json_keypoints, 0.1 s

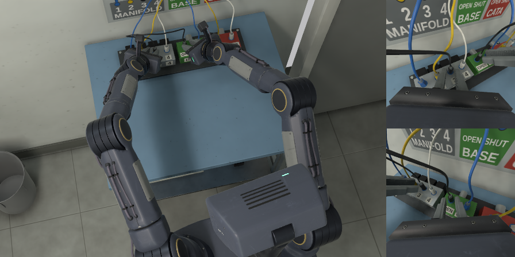R 759 -16 82, 66 39 -64, 51 -86 0, 21. L 757 109 82, 67 -38 -63, -50 -87 0, 21. Base. Camera -170 176 1543, 39 -9 -92, -21 -98 0
{"right": {"points": [679.6, -62.6, 159.3, 748.5, 1.8, 82.4, 769.3, -33.4, 82.4]}, "left": {"points": [676.1, 155.4, 158.1, 746.8, 91.5, 82.3, 767.0, 127.1, 82.3]}, "base": [0.0, 0.0, 0.000]}

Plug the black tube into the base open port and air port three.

{"right": {"points": [659.2, -81.0, 187.8, 720.6, -4.1, 110.7, 756.2, -64.2, 110.8]}, "left": {"points": [655.4, 172.4, 186.4, 718.9, 95.9, 110.5, 753.5, 156.7, 110.5]}, "base": [0.0, 0.1, 0.001]}
